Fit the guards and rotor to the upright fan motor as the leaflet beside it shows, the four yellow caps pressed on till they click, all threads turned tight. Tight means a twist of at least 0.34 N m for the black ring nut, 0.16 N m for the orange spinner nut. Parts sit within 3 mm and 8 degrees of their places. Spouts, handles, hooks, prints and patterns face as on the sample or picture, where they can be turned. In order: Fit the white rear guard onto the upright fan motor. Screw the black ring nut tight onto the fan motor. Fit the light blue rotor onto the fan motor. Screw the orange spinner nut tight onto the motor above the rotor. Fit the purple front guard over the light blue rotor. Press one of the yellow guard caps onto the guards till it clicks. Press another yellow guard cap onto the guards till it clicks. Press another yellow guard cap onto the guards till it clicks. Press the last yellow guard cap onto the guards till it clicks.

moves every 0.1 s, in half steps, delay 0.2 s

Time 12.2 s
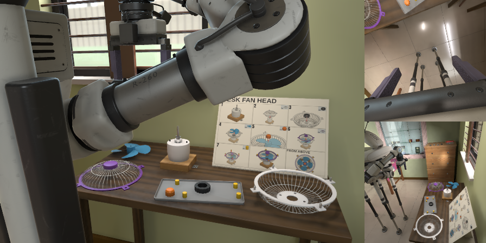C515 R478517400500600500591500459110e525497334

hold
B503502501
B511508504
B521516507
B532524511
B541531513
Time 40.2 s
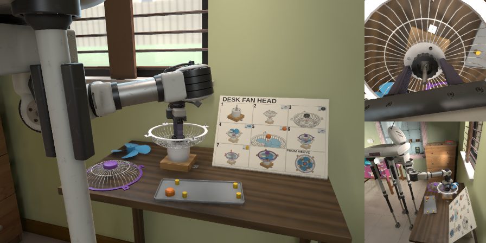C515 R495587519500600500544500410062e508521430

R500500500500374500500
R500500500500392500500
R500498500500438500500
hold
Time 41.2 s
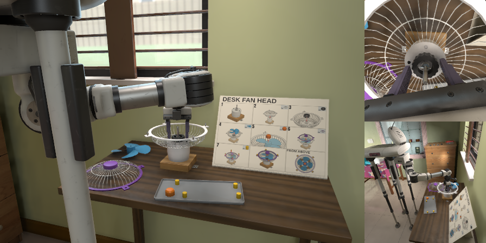C515 R495587519500600501600500494062e508524430

R500500500500500500460
R500500500500500500490
R500500500500518500490
R500500500500560500490
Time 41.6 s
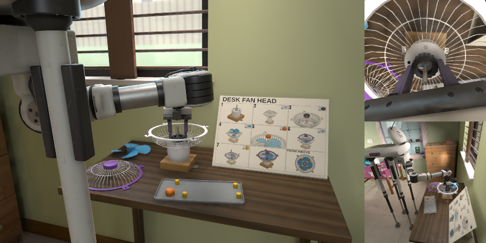C515 R495587519500600501600500494051e508524430

R500500500500596500500
R500500500500614500500
R500500500500616500500
R500500500500616500500
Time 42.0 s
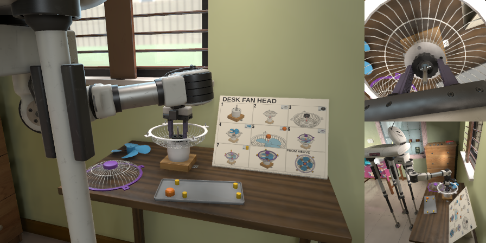C515 R495587519500600501581500441051e508523430

R500500500500616500500
R500500500499618501500
R500500500499618501500
R501500499500618500500
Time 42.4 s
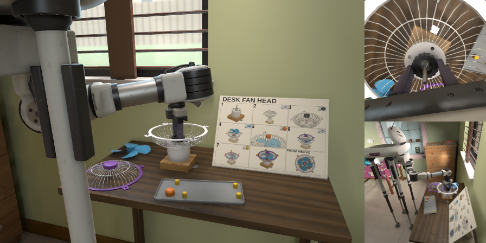C515 R495587519500600500512500401051e508520430

R501500499500616500500
R500500497500616500500e500494497
R500500497500618500500
R500500497499618501500
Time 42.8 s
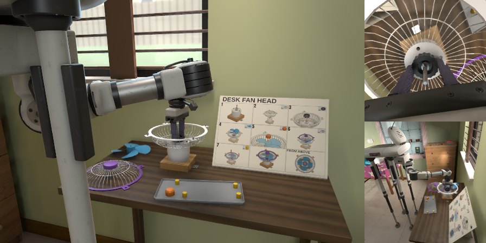C515 R495587519500600501435501424051e508518430

R500500497499618501500
R500500497499616501500
R500500497499616501500
R500500497499618501500
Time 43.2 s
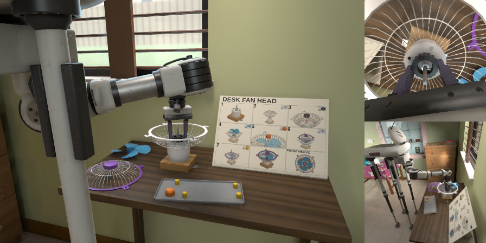C515 R495587519500600500400500496051e507516431

R500500497499618501500
R500500497499616501500
R500500497499616501500
R500500497500618500500
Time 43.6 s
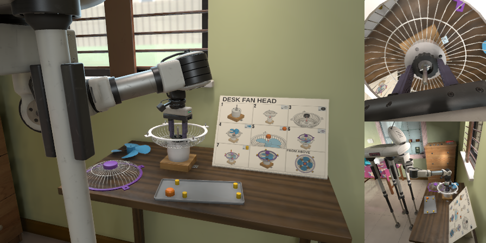C515 R495587519500600500429500570051e506512431

R500500497501618501500
R499500499501618501500
R499500499501616501500e496486501
R499500499501616501500
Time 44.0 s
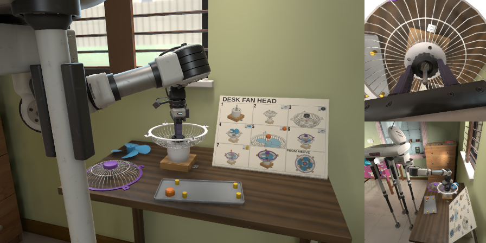C515 R495587519500600500504500600051e505508432

R499500499500616500500
R500500497500618500500
R500500497500600500500
R500500497500558500500
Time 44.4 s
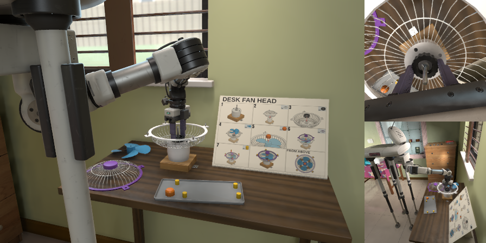C515 R495588519500600500576500565051e504504433

hold
hold
R500500500500500500500
hold
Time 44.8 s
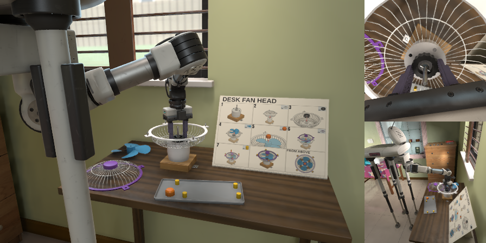C515 R495588519499600500590500543051e503502433

hold
hold
R500500500500500500511
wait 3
R500500500500498500500
R500500500500468500500
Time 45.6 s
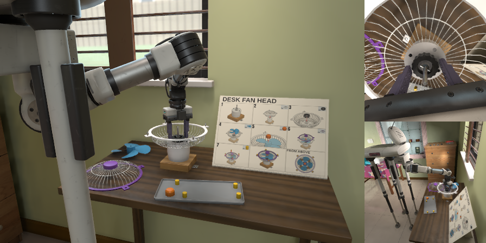C515 R495588519499600500590500543062e503502433

R500500500500422500500
R500500500500388500500
R499502499500376500500
R500500500501374499500
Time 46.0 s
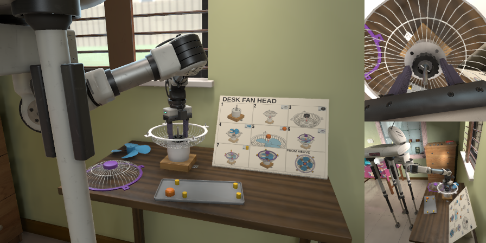C515 R495588519499600500570500572062e504505433

R500500500500372500500
R500500500500374500500
R500500500500374500500
R500500500500374500500
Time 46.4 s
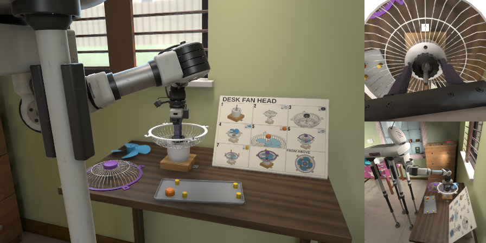C515 R495587519500600500488500599062e505509432

R500500500500374500500
R500502500500374500500
R500500500501374501500
R500500500500374500500
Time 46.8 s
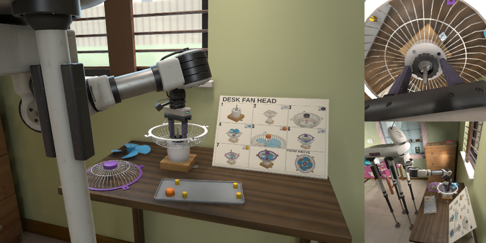C515 R495588519500600500416500554062e507513431

R500500500500374500500
R500500500500374500500
R500500500500374500500
R500500500500374500500
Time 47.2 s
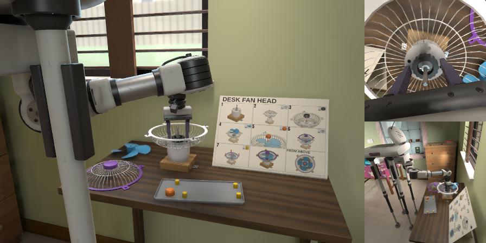C515 R495588519500600500405500468062e507517431

R500500500500374500500
R500500500500374500500
R500500500500374500500
R500500500500374500500
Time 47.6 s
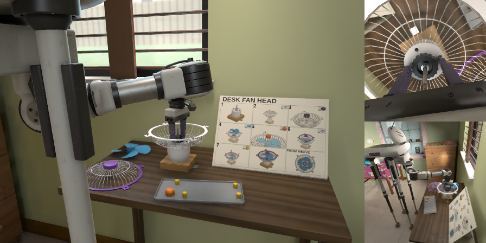C515 R495588519500600500465500407062e508519430

R500500500500374500500
R500500500500374500500
R500500500500374500500
R500500500500374500500e501518501
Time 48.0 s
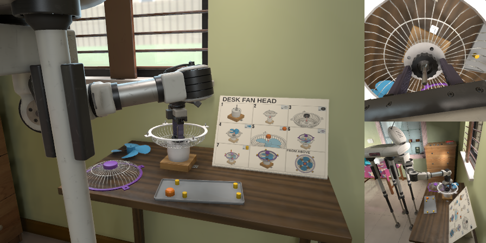C515 R495588519500600500550500414062e508521430

R500500500500374500500
R500500500500404500500
R500500500500452500500
hold
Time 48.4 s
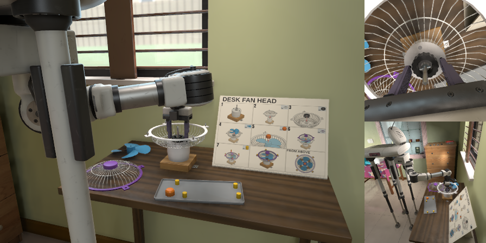C515 R495588519500600501599500483062e508524430

hold
hold
hold
R500500500500500500460
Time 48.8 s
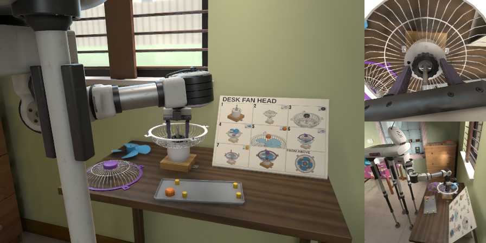C515 R495588519500600501600500494062e508524430

R500500500500500500460
R500500500500500500460
hold
R500500500500500500460
R500500500500500500490
R500500500500510500490
R500500500500550500490
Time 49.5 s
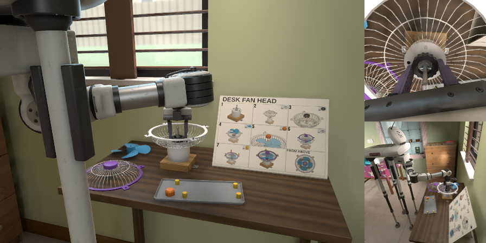C515 R495588519500600501600500494051e508524430

R500500500500592500500
R500500500500614500500
R500500500500616500500
R500500500500616500500
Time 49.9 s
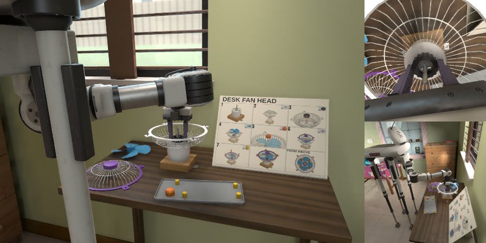C515 R495588519500600501588500453051e508523430

R500500500500616500500
R500500500500618500500
R501500499500618500500
R501500499500618500500
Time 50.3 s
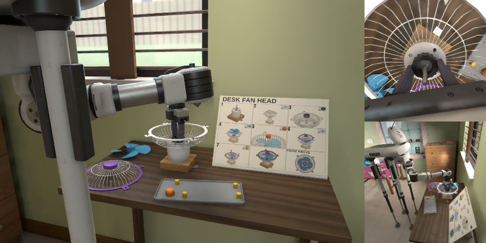C515 R495588519500600501526501404051e508521430

R501500499499616501500
R501500499499616501500
R501500499500618500500e500494497
R500500497500618500500
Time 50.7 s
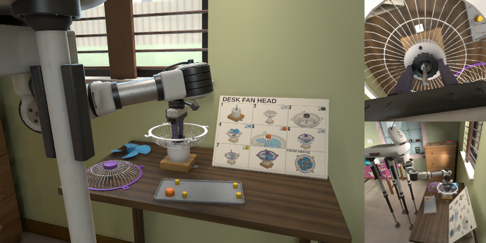C515 R495588519500600500447500415051e507518430

R500500497499618501500
R500500497499618501500
R500500497500616500500
R500500497499616501500
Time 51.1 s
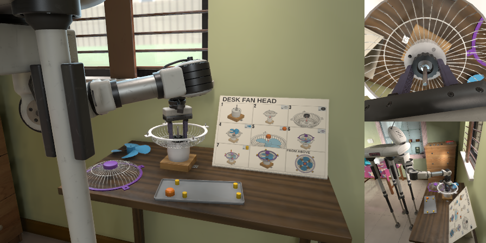C515 R495588519500600500402500482051e507517431

R500500497499618501500
R500500497499618501500
R500500497499618501500
R500500497499616501500
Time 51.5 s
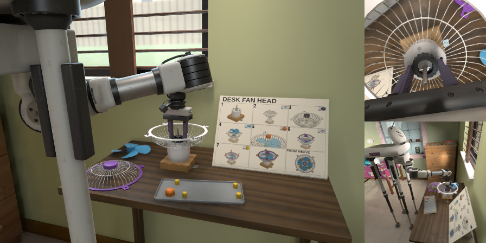C515 R495588519500600500420500560051e506513431

R500500497500616503500
R499500499501618501500
R499500499500618500500
R499500499500616500500
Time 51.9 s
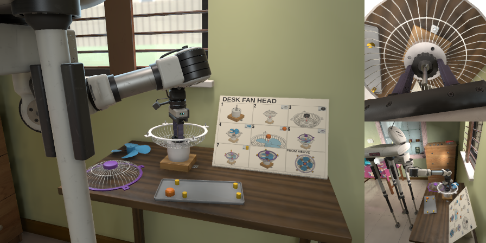C515 R495588519500600500489500599051e505509432

R499500499500616500500
R499500499500618500500e494484503
R499500499500608500500
R499500499500566500500
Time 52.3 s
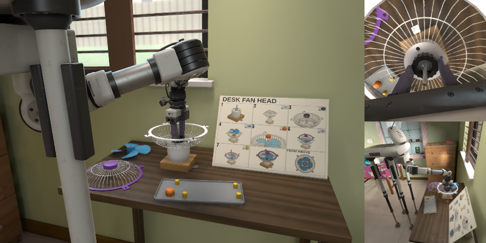C515 R495588519500600500566500575051e504504433

R500500500500526500500
hold
hold
hold
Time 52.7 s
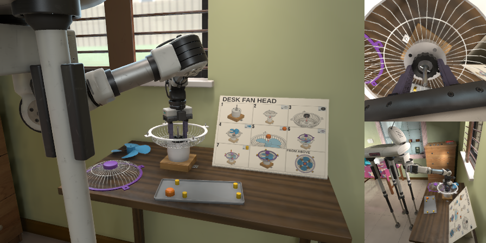C515 R495588519500600500590500543051e503503433

hold
hold
hold
R499500501500498500511
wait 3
R501500499500490500500
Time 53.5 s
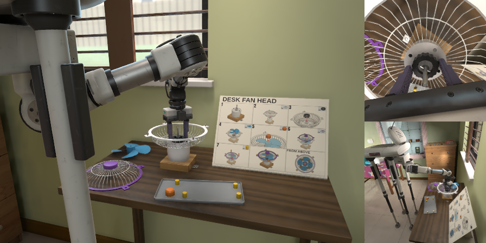C515 R495588519500600500590500544062e503503433

R501500499500446500500
R500500500500402500500
R500502500500378500500
R500500500500374500500
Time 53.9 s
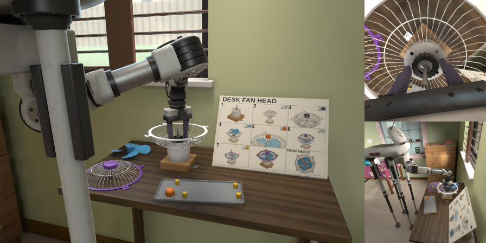C515 R495588519499600500569500572062e504505433

R499500499500374500500
R500500500501374501500
R500502500500374500500
R501500501501374499500
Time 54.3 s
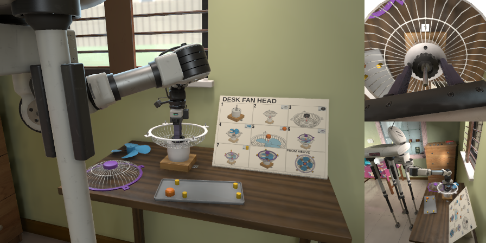C515 R495588519499600500488500599062e506510432

R499500501501374499500
R500500500500374500500
R500500500500374500500
R500500500500374500500
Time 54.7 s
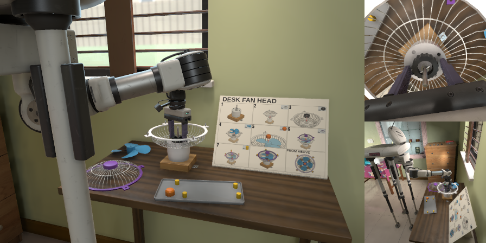C515 R495588519500600500415500553062e507514431

R500500500500374500500
R500500500500374500500
R500500500500374500500
R500500500500374500500
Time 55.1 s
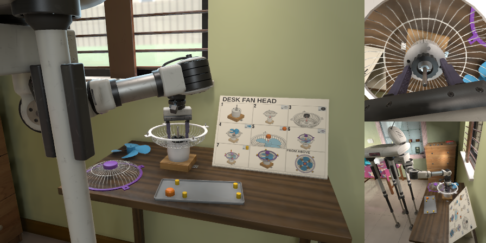C515 R495588519500600500405500468062e507517431

R500500500500372500500
R500500500500372500500
R500500500500374500500
R500500500500374500500
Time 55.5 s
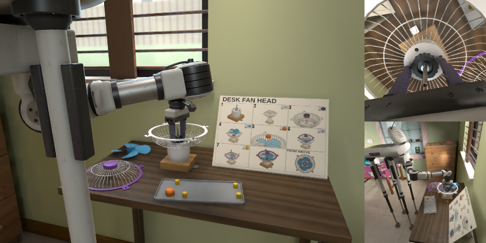C515 R495588519500600500466500406062e508520430

R500500500500374500500
R500500500500374500500
R500500500500374500500e501518501
R500500500500374500500
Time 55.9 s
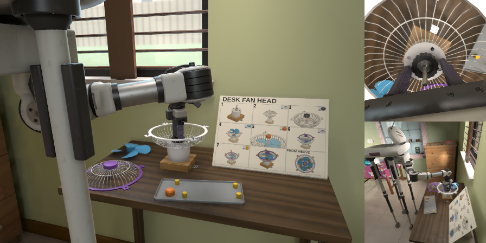C515 R495588519500600500551500414062e508522430

R500500500500374500500
R500500500500384500500
R500500500500428500500
R500500500500472500500
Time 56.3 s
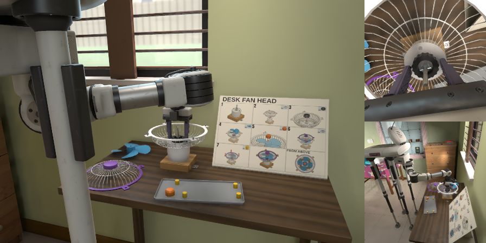C515 R495588519500600500599500483062e508524430

hold
hold
R500500500500502500460
R500500500500500500460
R500500500500500500460
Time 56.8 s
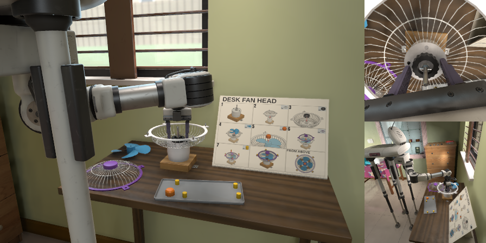C515 R495588519500600500600501495062e508525430

R500500500500500500460
R499500501500500500490
R499500501500500500490
R499500501500510500490
R499500501500550500500
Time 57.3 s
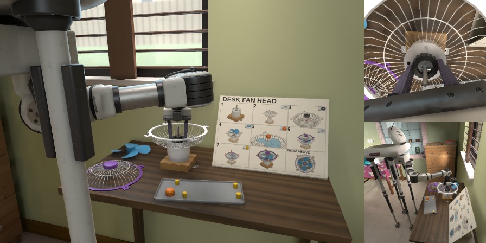C515 R495588519500600500600500495051e508525430

R500500500500588500500
R500500500500610500500
R500500500500614500500
R499500501500614500500
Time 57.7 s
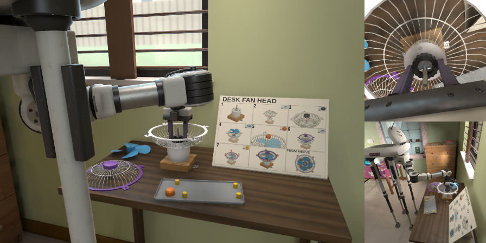C515 R495588519500600501585500447051e508523430

R499500501500614500500
R500500500500614500500
R500500500500614500500
R500500500500614500500
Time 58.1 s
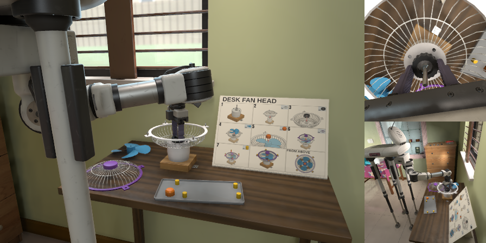C515 R495588519500600500520500402051e508521430

R500500500500614500500e500496500
R500500500500614500500
R499500499500614500500
R499500499500614500500
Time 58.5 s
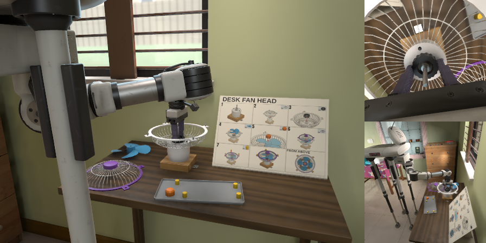C515 R495588519500600500444500417051e508520430

R499500499500614500500
R499500499500614500500
R499500499500608500500
R499500499500590500500
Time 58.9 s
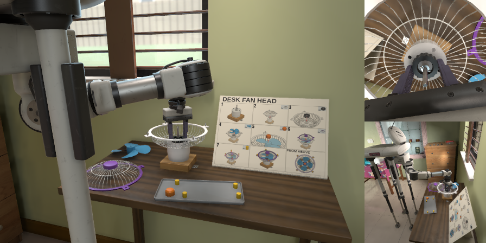C515 R495588519500600500401500483051e507517431

R499500499500572500500
R499500499500564500500
R499500499500562500500
R499500499500560500500
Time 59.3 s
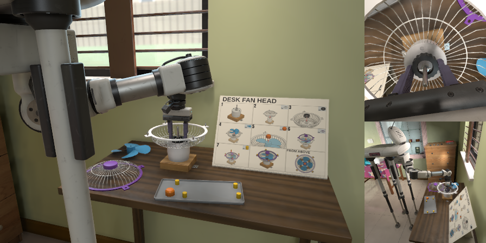C515 R495588519500600500408500538051e507515431

R499500499500560500500
R499500499500560500500
R499500499500560500500
R499500499500560500500
